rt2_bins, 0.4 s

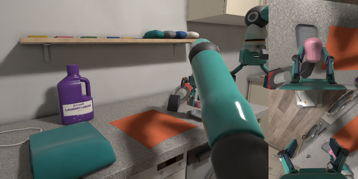R 435 64 212, 0 0 -100, 0 100 0, 96. L 642 216 89, 4 5 -100, -75 66 0, 52. Camera -257 321 356, 95 22 -22, 22 -98 -2

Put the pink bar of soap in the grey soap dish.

0 128 128 128 128 128 128 0 137 112 107 127 130 118 143
